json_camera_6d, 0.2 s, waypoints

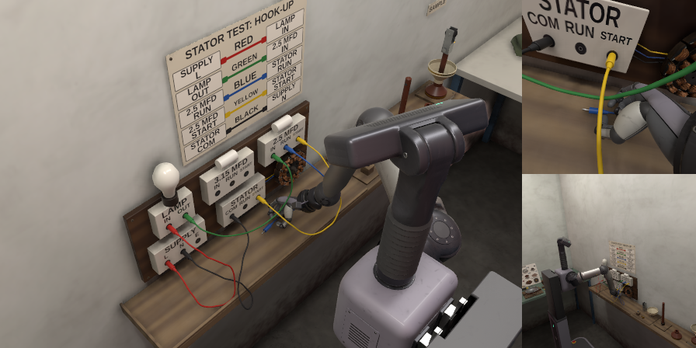R 36 142 1516, -47 82 32, -52 -55 66, 10, tips 15 24 90, 15 56 92, 5 36 62, -8 34 56. Base. Camera 1181, -1 -72 -70
{"arm": {"position": [0.036, 0.142, 1.516], "rotation": [-0.717, -0.141, -0.683, -0.516, -0.552, 0.656], "gripper": 0.010, "thumb": [0.015, 0.024, 0.090], "index": [0.015, 0.056, 0.092], "middle": [0.005, 0.036, 0.062], "ring": [-0.008, 0.034, 0.056]}, "base": [0.000, 0.000, 0.000]}

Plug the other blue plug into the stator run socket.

{"arm": {"position": [0.031, 0.144, 1.518], "rotation": [-0.706, -0.129, -0.696, -0.538, -0.541, 0.646], "gripper": 0.001, "thumb": [0.015, 0.032, 0.087], "index": [0.016, 0.048, 0.088], "middle": [0.005, 0.036, 0.060], "ring": [-0.008, 0.034, 0.054]}, "base": [0.000, 0.000, 0.000]}
